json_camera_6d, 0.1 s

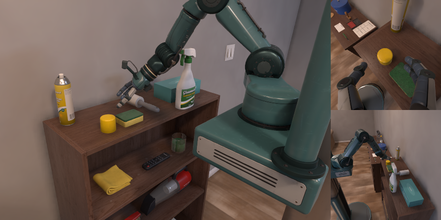R -159 -37 866, -73 65 22, -10 -42 90, 76, tips 0 -46 122, 10 45 123, -10 45 123. Camera 1497, 4 -91 -41
{"arm": {"position": [-0.159, -0.037, 0.866], "rotation": [-0.677, -0.636, -0.370, -0.103, -0.416, 0.903], "gripper": 0.076, "thumb": [0.000, -0.046, 0.122], "index": [0.010, 0.045, 0.123], "middle": [-0.010, 0.045, 0.123]}}

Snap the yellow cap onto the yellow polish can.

{"arm": {"position": [-0.163, -0.029, 0.869], "rotation": [-0.677, -0.636, -0.371, -0.104, -0.416, 0.903], "gripper": 0.076, "thumb": [0.000, -0.046, 0.122], "index": [0.010, 0.045, 0.123], "middle": [-0.010, 0.045, 0.123]}}
